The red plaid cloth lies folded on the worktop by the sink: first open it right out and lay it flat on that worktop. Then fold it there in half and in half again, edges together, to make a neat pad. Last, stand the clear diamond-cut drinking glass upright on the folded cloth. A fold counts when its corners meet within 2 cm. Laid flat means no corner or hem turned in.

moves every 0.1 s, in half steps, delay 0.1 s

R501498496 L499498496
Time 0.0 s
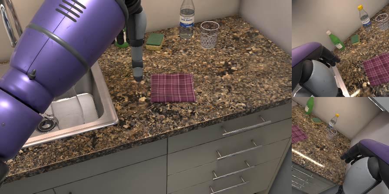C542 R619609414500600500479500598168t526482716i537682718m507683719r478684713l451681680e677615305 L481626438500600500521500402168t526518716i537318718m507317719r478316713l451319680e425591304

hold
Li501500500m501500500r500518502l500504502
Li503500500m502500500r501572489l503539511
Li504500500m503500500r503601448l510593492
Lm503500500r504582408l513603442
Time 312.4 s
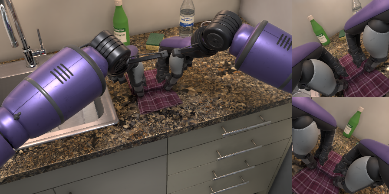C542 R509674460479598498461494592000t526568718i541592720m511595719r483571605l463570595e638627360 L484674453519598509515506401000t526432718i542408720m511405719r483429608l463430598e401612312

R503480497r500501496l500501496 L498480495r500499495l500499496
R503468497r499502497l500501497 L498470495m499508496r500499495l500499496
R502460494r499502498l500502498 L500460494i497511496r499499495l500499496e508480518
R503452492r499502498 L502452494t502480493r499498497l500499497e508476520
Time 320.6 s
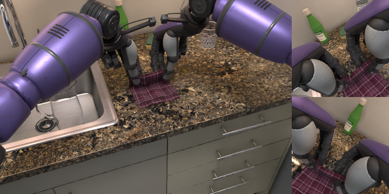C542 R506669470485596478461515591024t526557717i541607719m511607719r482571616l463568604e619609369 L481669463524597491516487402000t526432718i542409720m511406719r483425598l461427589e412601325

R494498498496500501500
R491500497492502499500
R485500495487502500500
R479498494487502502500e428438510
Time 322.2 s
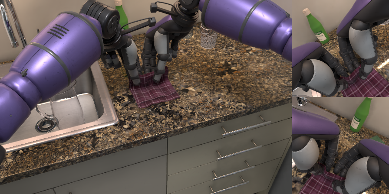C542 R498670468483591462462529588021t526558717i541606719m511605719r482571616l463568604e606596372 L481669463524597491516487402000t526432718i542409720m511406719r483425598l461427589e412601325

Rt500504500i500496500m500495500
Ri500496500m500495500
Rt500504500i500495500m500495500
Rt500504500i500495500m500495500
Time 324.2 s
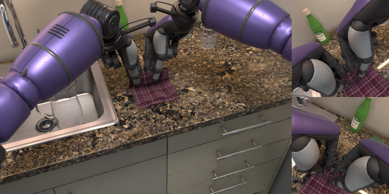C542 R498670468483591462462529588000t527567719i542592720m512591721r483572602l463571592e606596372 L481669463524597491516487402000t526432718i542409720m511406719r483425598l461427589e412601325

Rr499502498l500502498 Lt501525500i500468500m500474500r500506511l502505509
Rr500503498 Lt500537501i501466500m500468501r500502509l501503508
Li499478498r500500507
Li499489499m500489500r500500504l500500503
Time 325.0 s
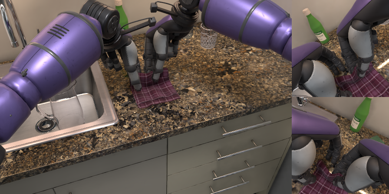C542 R498670468483591462462529588000t526568718i542591720m512591721r482575598l461574589e606596372 L481669463524597491516487402074t526468718i541368720m511368719r483430614l463431602e412601325

hold
hold
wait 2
L491480495e515482516
L478456490
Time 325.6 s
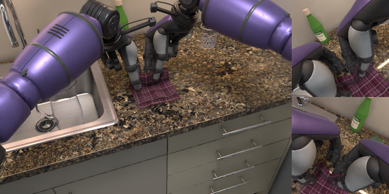C542 R498670468483591462462529588000t526568718i542591720m512591721r482575598l461574589e606596372 L481669463524597491516487402074t526469718i541368720m511368719r483430616l462431604e412601325

L470440483503508503500
L474446471505516508500
L483460466510524512500
L490474464512528515500
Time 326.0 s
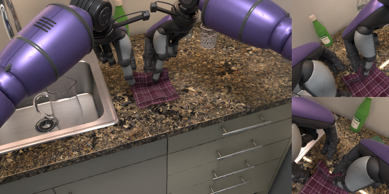C542 R498670468483591462461530587000t526568718i542591720m512591721r482575598l461574589e605596372 L476660460521598493511490401074t526469718i541368720m511368719r483430616l462431604e404597322

L495486462511530517500
L495490462511530517500
L495492462512530515500
L497492463512532515500
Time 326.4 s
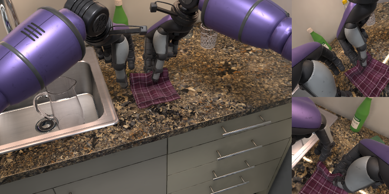C542 R498670468483591462461530587000t526568718i542591720m512591721r482575598l461574589e605596372 L473656453507600501491502400074t526468718i541368720m511368719r483430616l462431604e395598316

L498494463512532515500
L503496463512530515500e483494489
L507500462512530515500
L513500464511530517500
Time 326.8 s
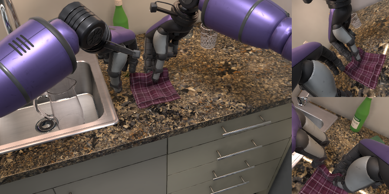C542 R498670468483591462462530587000t526568718i542591720m512591721r482575598l461574589e605596372 L472655447496599512468510406074t526469718i541368720m511368719r483430616l462431604e387597310

L521506465511530517500
L533508467512530515500
L538512467512528515500
L541512470512528515500
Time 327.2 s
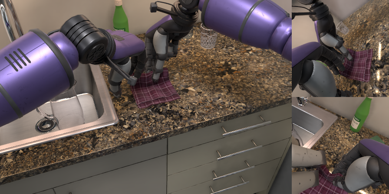C542 R498670468483591462462530587000t526568718i542591720m512591721r482575598l461574589e605596372 L475656441488596525447515417074t526469718i541368720m511368719r483430616l462431604e382598305

L541514470513530516500
L541514468513530516500
L541514468513530516500
L543518471512530515500
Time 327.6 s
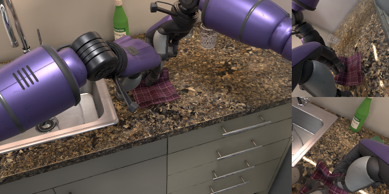C542 R498670468483591462462530587000t526568718i542591720m512591721r482575598l461574589e606596372 L484658436482591539429515432074t526469718i541368720m511368719r483430616l462431604e381599303

L547526477512530515500
L554536486512528515500e524504522
L562546495512526515500e536508530
L566552505512526513500
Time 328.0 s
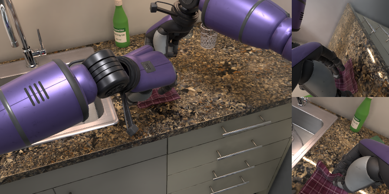C542 R498670468483591462462529588000t526568718i542591720m512591721r482575598l461574589e606596372 L494663432481584552414511450074t526469718i541368720m511368719r483430616l462431604e382600304

L550540503508518507500
L522516499504508501500
hold
hold
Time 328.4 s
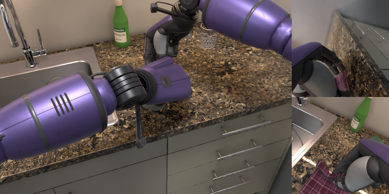C542 R498670469483591462462529588000t526568718i542591720m512591721r482575598l461574589e606596372 L503671434482578559408507462074t526468718i541368720m511368719r483430616l462431604e388604307

hold
hold
L501500498
L501500498
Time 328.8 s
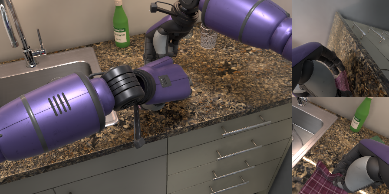C542 R498670469483591462462529588000t526568718i542591720m512591721r482575598l461574589e606596372 L503671434483579559408508463074t526468718i541368720m511368719r483430616l462431604e387603307

hold
L501500496
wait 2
L500506500500498500500
L499514502501496498500
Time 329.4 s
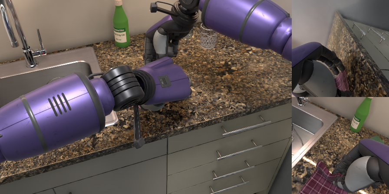C542 R498670468483591462462529588000t526568718i542591720m512591721r482575598l461574589e606596372 L503671434483579559408508463074t526468718i541368720m511368719r483430616l462431604e387603307

L499518502501494496500
R503496492 L497514501
R502494488501500498500e471466502 L501508498501498498500
R503496486e478470503
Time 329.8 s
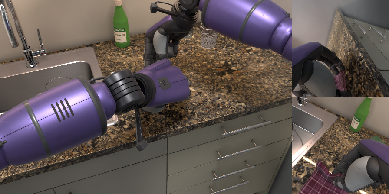C542 R498670468483591462462529588000t526568718i542591720m512591721r482575598l461574589e606596372 L503674435483579559409510459074t524468718i541368720m511368719r483430616l462431604e389607306

R507496488501500498500e477478500 Lt503500500
R508496484501498498500 Lt504500500
R505494481501498498500
R505496481499498496500 Lt504500500
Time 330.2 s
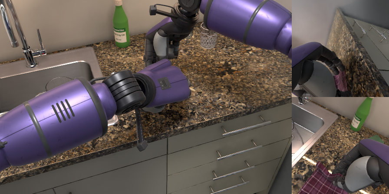C542 R499670465484592464462529588000t526568718i542591720m512591721r482575598l461574589e611597373 L503674435482579559409510459074t524468718i541368719m511368719r483430616l462431604e389607306

R506498483 Lt505500500i501499500
R504498484499498497500
R504498489 Lt505500500
Lt505500500
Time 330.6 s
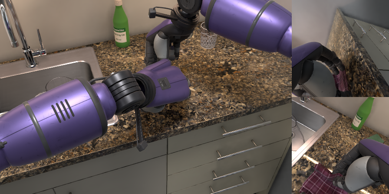C542 R500670462487592464462529588000t526568718i542591720m512591721r482575598l461574589e614599373 L503674435482579559409510459074t525468717i542368719m511368719r483430616l462431604e389607306

Lt506500500
hold
hold
Lt506499501
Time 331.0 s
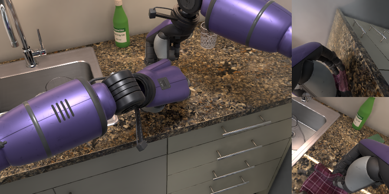C542 R500670462487592464462529588000t526568718i542591720m512591721r482575598l461574589e613599373 L503674435482579559409510459074t525469717i542368719m511368719r483430616l462431604e389607306

hold
R499498496500498500500 Li500499500
R496498494499494502500 Lt507500500
R494498494497492501500
R495498492497490503500
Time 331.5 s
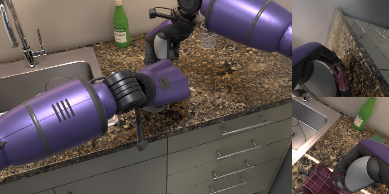C542 R500670461488592463460529587000t526568718i542591720m512591721r482575598l461574589e613599373 L503674435482579559409510459074t525468718i542368719m511368719r483430616l462431604e389607306

R496498492499492504500 L501508496t507500501
R496498492499492504500
R498498493 Lt507500501i499500500
Li500501500
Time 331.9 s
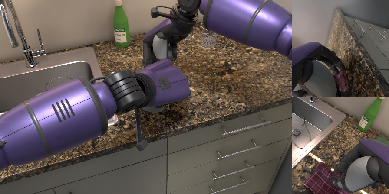C542 R499670460489591460453530583000t526568718i542591720m512591721r482575598l461574589e610598373 L503674435482579559409509459074t526468718i542367719m511368719r483430616l462431604e389607306

hold
R501496496
hold
Lt507500500
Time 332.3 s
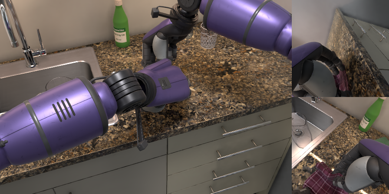C542 R498670460489591460453530583000t526568718i542591720m512591721r482575598l461574589e610598373 L503674435482579559409509459074t526468718i542368719m511368719r483430616l462431604e389607306

hold
R501498496500498500500 Lt508501500
R500498494497496501500
R499498491496494501500 L501510496501500496500
R499498491496494501500e444458501 L499510496502500494500
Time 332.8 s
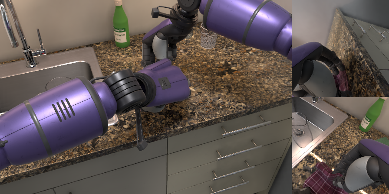C542 R498670460489591459452531582000t526568718i542591720m512591721r482575598l461574589e610597373 L503674435482579559409509459074t526468718i542368719m511368719r483430616l462431604e389607306

R501498492496494501500e449456500
R503496497e452464497
Re455474494 L501512496499500496500
hold
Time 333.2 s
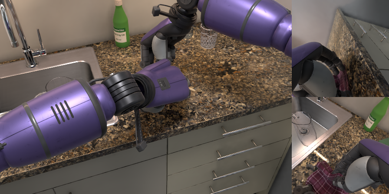C542 R498670458491589456448534579000t526568718i542591720m512591721r482575598l461574589e607594373 L502673435482578560409511459074t526468717i542368719m511368719r483430616l462431604e388607305

hold
hold
hold
R503498499
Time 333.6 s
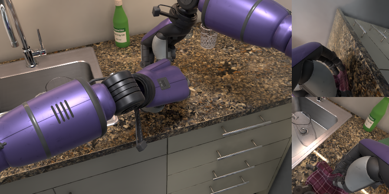C542 R498670458490589456448533579000t526568718i542591720m512591721r482575598l461574589e607594373 L502673435482579559409511459074t526468717i542368719m511368719r483430616l462431604e389607305

R502498501
hold
R501496496
hold
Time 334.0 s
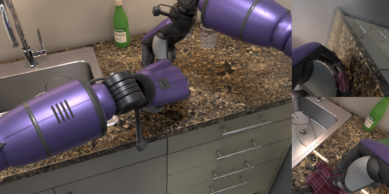C542 R498671459490589456448534579000t526568718i542591720m512591721r482575598l461574589e606594373 L502673435482579559409511459074t526468717i542368719m511368719r483430616l462431604e389607305

hold
R501496496502502501500 L503504492t508501501
R501494496504504499500 L504498489
R504494495506504500500 L506496479499500497500
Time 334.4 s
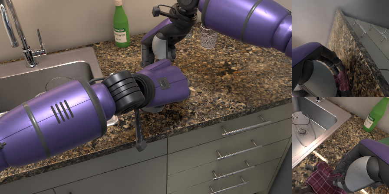C542 R498671459490590457449533580000t526568718i542591720m512591721r482575598l461574589e607594373 L503673435483579559409511459074t527468718i542368719m511368719r483430616l462431604e388607305

R503492491504504501500 L508496467
R506494479502502501500 L510498455500498500500t503501500
R509496465 L511500451t501500500
R512498455 L515502448t498500500
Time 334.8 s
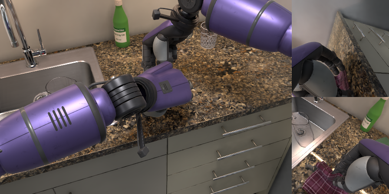C542 R499670457489591461451530582000t526568718i542591720m512591721r482575598l461574589e613598373 L504672428483579559410511459074t532469718i542368719m511368719r483430616l462431604e387608303

R514496456 L515500446t498500500
R511498457e505506498 L514500445t496500500e499504496
R511498457 L512500449e499502497
R512498455 L512500449t497500499e501504496
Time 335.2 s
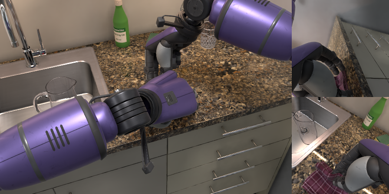C542 R501670447488592462452528583000t526568718i542591720m512591721r482575598l461574589e623605372 L506672418483578560410512459074t529469718i542368719m511368719r483430616l462431604e385612298

R514498456 L515500446e502508494
R512498455 L515498446e501508496
R511498457 L512502449t499500500e503508497
R510500461 L511506459e505508498
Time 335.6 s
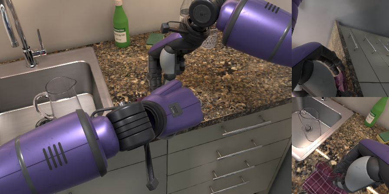C542 R504670438488592462452528583000t526568718i542591720m512591721r482575598l461574589e631609371 L509672407483578560410512459074t527469717i542368719m511368719r483430616l462431604e383615295

R510500467 L508512471e508508501
R507498475 L505516487e509506505
R505500481 L502520494497502501500e508504507
L501512498e505498508
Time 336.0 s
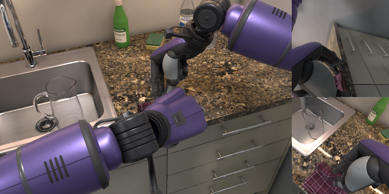C542 R505670432488591461451529582000t526568718i542591720m512591721r482575598l461574589e635612369 L510675403483579559410511459074t526469717i542368719m511368719r483430616l462431604e384617292

hold
R501496498
hold
hold
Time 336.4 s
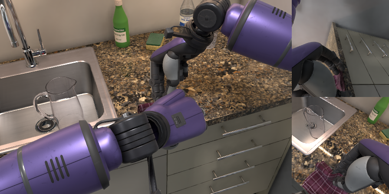C542 R505670432489591460451530582000t526568718i542591720m512591721r482575598l461574589e635612369 L510676403483579559409511459074t526469717i542368719m511368719r483430616l462431604e384618292

hold
R499496496
R500496494
hold
hold
